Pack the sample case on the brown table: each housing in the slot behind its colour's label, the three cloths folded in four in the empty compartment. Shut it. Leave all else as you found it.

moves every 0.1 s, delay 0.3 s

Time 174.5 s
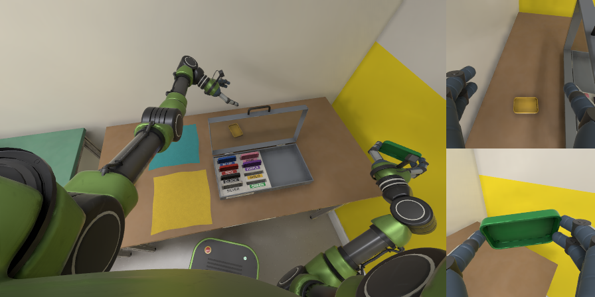C558 R636624323569518570572489431091t500445646i512557646m488550646e547653228 L502648421574559532533509406116t500567646i512434647m488434647e448603334

R500528499e499525500 L499527498e500520503
R500525499e501525500 L499525498e500521502
R499524499e501525501 L500524498e500522502
R499525498e501525500 L500524498e500522502
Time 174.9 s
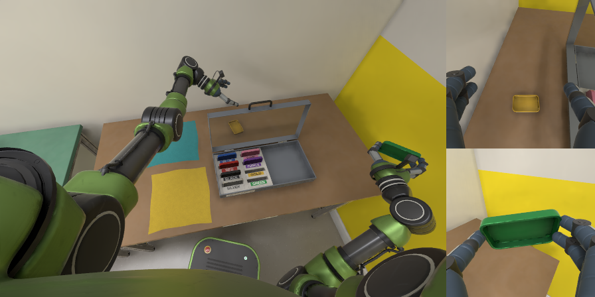C558 R636625323569518570572489431091t500445646i512557646m488550646e546653228 L502649421574559531533508406116t500567646i512434647m488434647e448603334

R500525498e501525500 L500525498e500521502
R500524499e501525501 L499523499e500521502
R500525499e501525501 L499524499e500522502
R499524499e502526501 L499523498e500523501
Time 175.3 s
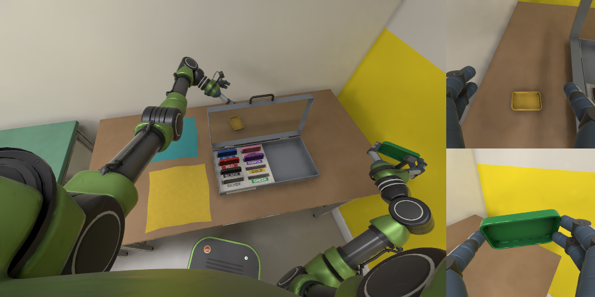C558 R636625323569518570572489431091t500445646i512557646m488550646e546652228 L502649421574559531533509406116t500567646i512434647m488434647e448601334

R499525499e501526501 L500524498e500523501
R499525499e501526500 L500525498e500523501
R500524499e501526501 L500524498e500523501
R500524499e501525501 L499524498e500523501
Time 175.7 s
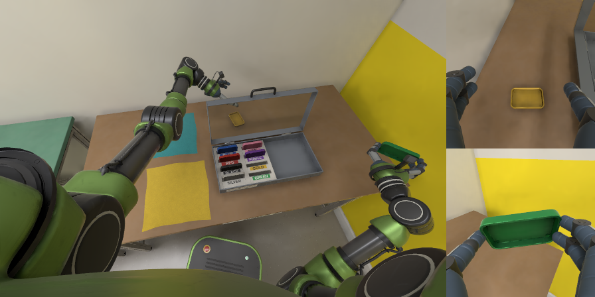C558 R636625323569518570572489431091t500445646i512557646m488550646e546653228 L502649421574559531533509406116t500567646i512434647m488434647e448602334

R500523499e502525501 L499523498e500523501
R500525498e501525500 L499525498e500522502
R500525498e501525500 L500524498e500522502
R499524499e501525501 L500523498e500522502
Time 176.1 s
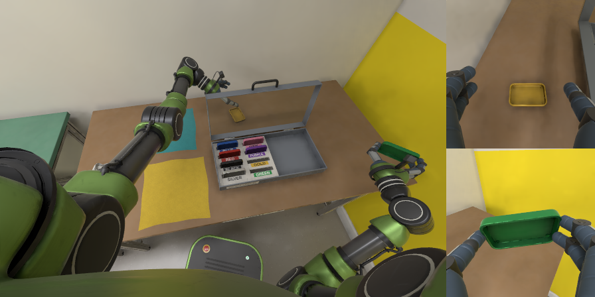C558 R636625323569518570572489431091t500445646i512557646m488550646e546652228 L502649421574559532533509406116t500567646i512434647m488434647e448601334

R499523499e501525501 L500523498e500522501
R499523499e502525501 L500523498e500522501
R500524499e501525501 L499524498e500522501
R500524499e501525501 L499523499e500522502
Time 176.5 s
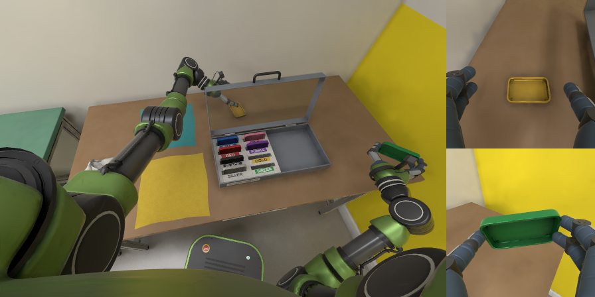C558 R636625323569518570572489431091t500445646i512557646m488550646e546653228 L502649421574559531533509406116t500567646i512434647m488434647e448602334

R500522499e502525501 L499522499e500523501
R500518499e504526502 L500517499e500525500
R500513499e504520502 L500512498e500520500
L500506498
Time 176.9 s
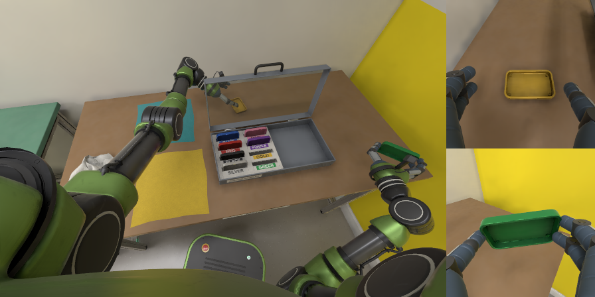C558 R636625323569518570572489431091t500445646i512557646m488550646e546652228 L502649421574559531533509406116t500567646i512434647m488434647e448601334

R499502499
hold
hold
hold
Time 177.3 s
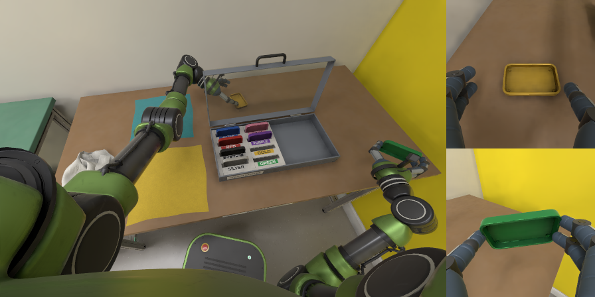C558 R636623323569518570572489431091t500445646i512557646m488550646e547652228 L502647421574560532533509406116t500567646i512434647m488434647e448602334

hold
L501500498
L502501497
L503502496
L504503496
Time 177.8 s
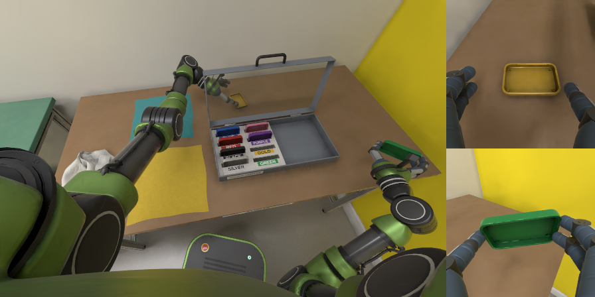C558 R636623323569518570572489431091t500445646i512557646m488550646e547652228 L502647421574559531533509406116t500567646i512434647m488434647e448602334

L505503496
L505503496
L505503496501500499500
L505503496
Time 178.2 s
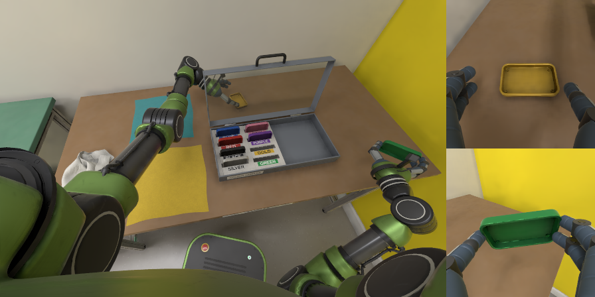C558 R636623323569518570572489431091t500445646i512557646m488550646e547652228 L504649420574559531533509406116t500567646i512434647m488434647e449603334

L505502496
L505502496
L505503496
L505504496
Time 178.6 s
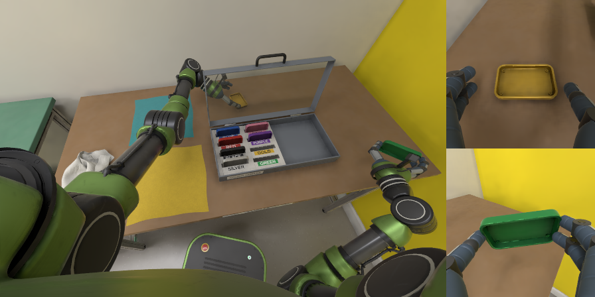C558 R636623323569518570572489431091t500445646i512557646m488550646e547652228 L506650419574559532533509406116t500567646i512434647m488434647e450604333

L504504497
L504504497
L503504498
L502505498
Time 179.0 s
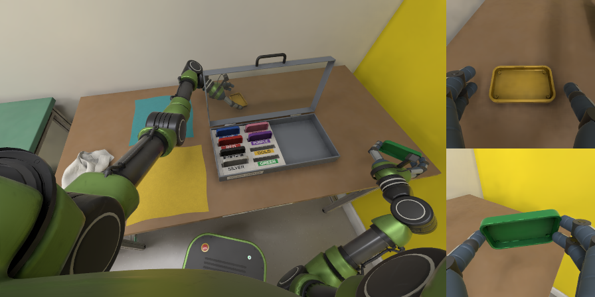C558 R636623323569518570572489431091t500445646i512557646m488550646e547652228 L508651419574559532533509406116t500567646i512434647m488434647e451605332

L501504499
L501504499
L501503499
L500503498
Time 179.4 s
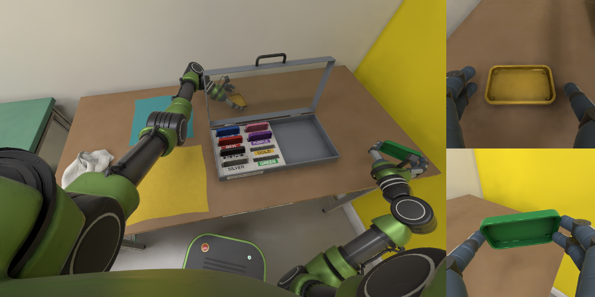C558 R636623323569518570572489431091t500445646i512557646m488550646e547652228 L509653418574559532533509406116t500567646i512434647m488434647e451605332

hold
L499501498
L499502498
L499502498
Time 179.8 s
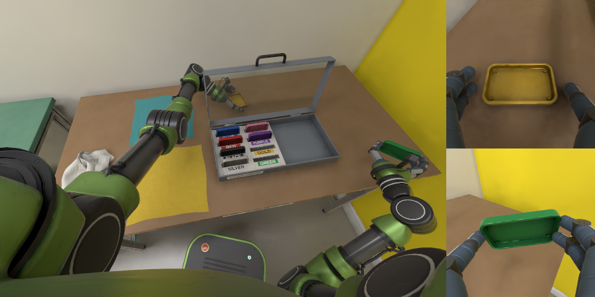C558 R636623323569518570572489431091t500445646i512557646m488550646e547652228 L509655419575559532533509406116t500567646i512434647m488434647e452604333

L500502499
L500502499
L500499498
hold
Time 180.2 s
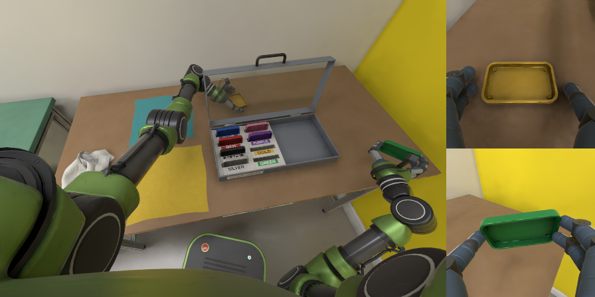C558 R636623323569518570572489431091t500445646i512557646m488550646e547652228 L509656419575558532533509406116t500567645i512434647m488434647e452603333

hold
hold
hold
hold
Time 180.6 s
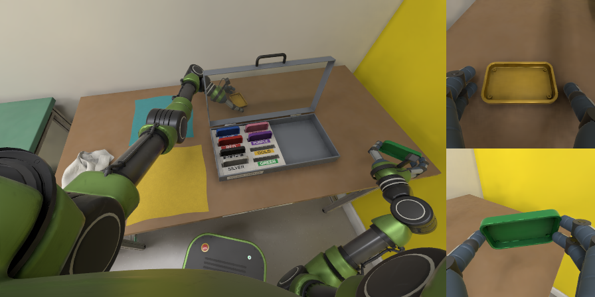C558 R636623323569518570572489431091t500445646i512557646m488550646e547652228 L509656418575559532533509406116t500567645i512434647m488434647e452603333

Lt500495500i500505500m500505500
Lt500488500i500512500m500512500
Lt500488500
Lt500489500i500510500m500510500
Lt500497500i500502500m500502500
Lt500494501i500503501m500505501
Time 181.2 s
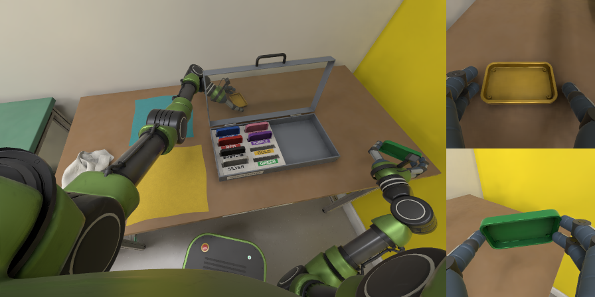C558 R636623323569518570572489431091t500445646i512557646m488550646e547652228 L509656418575559532533509406106t500563646i512439647m488439647e452603333

Lt500491501i500504501m500509501
hold
Lt500490501i500506500m500512501
Lm500513501
